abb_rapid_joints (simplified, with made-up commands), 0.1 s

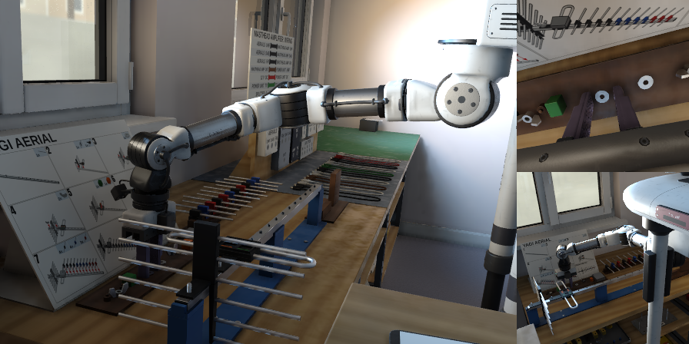R joints 11 84 -101 78 -94 78 68, 763 275 18, 0 0 -100, -2 -100 0, 28. Torso joints 605. Base. Camera 282 1065 410, 32 -92 -21, -94 -34 6
MoveAbsJ [11.3,83.6,-101.0,77.7,-93.9,78.0,68.4], v10, fine, tool0;
g_MoveTo 28.3;
Set_torso [605.0];
Set_base [0.0,0.0,0.0];

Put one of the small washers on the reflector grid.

MoveAbsJ [11.4,83.7,-101.0,77.9,-93.9,78.0,68.5], v10, fine, tool0;
g_MoveTo 13.3;
